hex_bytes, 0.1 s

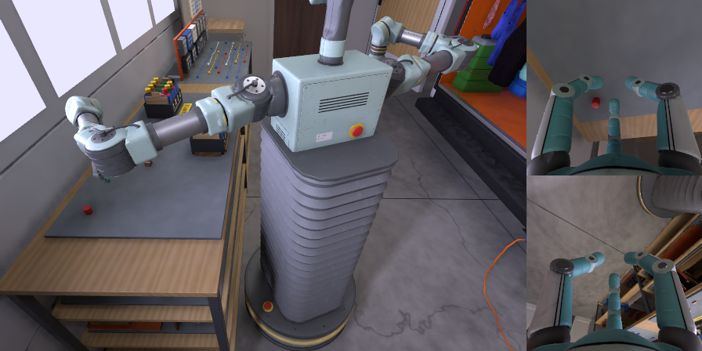R 471 497 1206, 0 100 0, -100 0 -2, 34, tips 0 -25 146, 22 12 147, -22 12 147. L -516 619 750, 0 100 0, 95 0 32, 38, tips 0 27 147, 23 -13 146, -23 -13 146. Base. Camera 729, 1 64 77, 100 -1 0

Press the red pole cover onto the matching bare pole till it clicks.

800800800800800800C1B80080080080080080080080080078D6F184B7F380073BBC4800800800800800800800800800800800800
